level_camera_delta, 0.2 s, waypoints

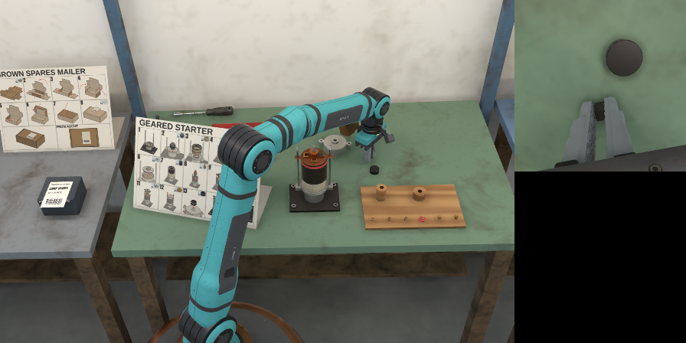R 287 1368 1512, 0 100 0, -68 0 -74, 11. Base. Camera 1391, -5 68 73, 100 7 0

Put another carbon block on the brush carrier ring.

R496469497500499500489 B501501500
